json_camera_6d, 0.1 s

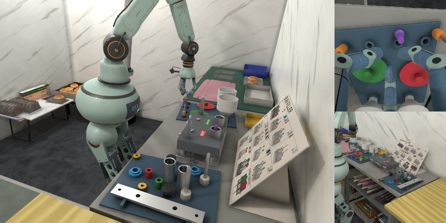R 106 -111 1312, -5 91 40, 73 -24 64, 26, tips 0 -21 147, 18 11 147, -18 11 146. Base. Camera 543, 5 -91 -41
{"arm": {"position": [0.106, -0.111, 1.312], "rotation": [-0.680, -0.327, 0.656, 0.732, -0.237, 0.639], "gripper": 0.026, "thumb": [0.000, -0.021, 0.147], "index": [0.018, 0.011, 0.147], "middle": [-0.018, 0.011, 0.146]}, "base": [0.000, 0.000, 0.000]}

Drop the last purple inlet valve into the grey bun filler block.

{"arm": {"position": [0.101, -0.101, 1.337], "rotation": [-0.680, -0.331, 0.655, 0.732, -0.243, 0.637], "gripper": 0.026, "thumb": [0.000, -0.021, 0.147], "index": [0.018, 0.011, 0.146], "middle": [-0.018, 0.011, 0.146]}, "base": [0.000, 0.000, 0.000]}
